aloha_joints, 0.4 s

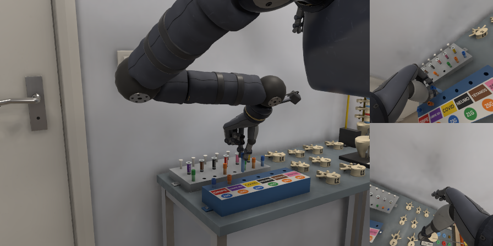R joints 91 50 -63 113 69 -96 57, 529 -205 438, 0 0 -100, 100 0 0, 96, tips 15 -12 123, 21 106 124, 4 106 125, -13 107 122, -28 104 102. L joints 57 26 -96 115 15 -93 102, 450 49 90, 6 1 -100, -98 -17 -6, 1, tips 15 -35 125, 16 -57 127, 6 -44 66, -10 -42 59, -22 -40 54. Torso joints 750. Camera -328 466 367, 93 -30 -21, -31 -95 -2
[1.001, 0.456, -1.674, 1.999, 0.262, -1.625, 1.783, 0.01, 0.015, -0.035, 0.125, 0.016, -0.057, 0.127, 0.006, -0.044, 0.066, -0.010, -0.042, 0.059, -0.022, -0.040, 0.054, 1.595, 0.880, -1.107, 1.981, 1.206, -1.684, 0.989, 1.00, 0.015, -0.012, 0.123, 0.021, 0.106, 0.124, 0.004, 0.106, 0.125, -0.013, 0.107, 0.122, -0.028, 0.104, 0.102, 0.750]

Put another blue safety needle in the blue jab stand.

[0.977, 0.459, -1.698, 2.026, 0.233, -1.648, 1.809, 0.00, 0.016, -0.043, 0.123, 0.018, -0.048, 0.124, 0.006, -0.045, 0.066, -0.011, -0.042, 0.059, -0.021, -0.040, 0.054, 1.595, 0.881, -1.107, 1.981, 1.206, -1.684, 0.989, 1.00, 0.015, -0.012, 0.123, 0.021, 0.106, 0.124, 0.004, 0.106, 0.125, -0.013, 0.107, 0.122, -0.028, 0.104, 0.102, 0.750]
